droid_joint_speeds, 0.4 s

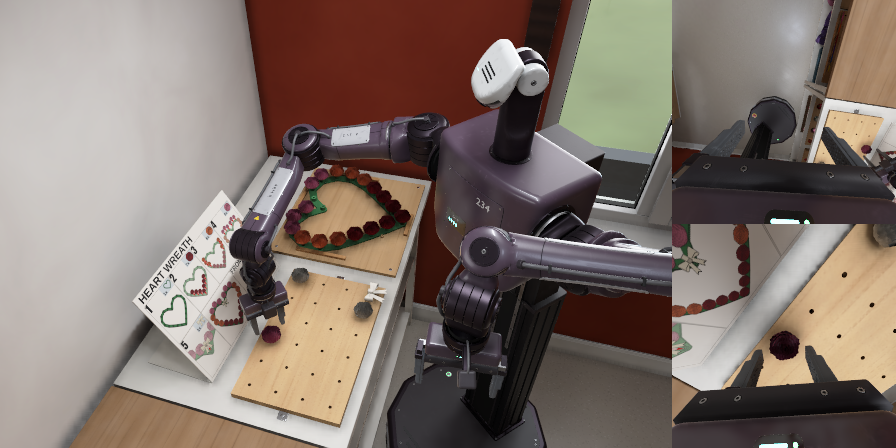R joints 79 44 -99 81 -72 -6 40, 517 -263 60, 0 0 -100, -100 5 0, 60. L joints 166 50 -141 126 -79 42 -165, 371 257 385, 0 0 -100, 72 -70 0, 110. Torso joints 802. Base. Camera 768 614 1213, -34 -65 -67, -87 50 -4

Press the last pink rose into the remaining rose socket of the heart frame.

[-0.04, -0.02, -0.01, -0.04, 0.05, -0.01, -0.02, 0.46, 0.00, 0.00, 0.00, 0.00, 0.00, 0.00, 0.00, 0.00, 0.000, 0.000, 0.000, 0.000]
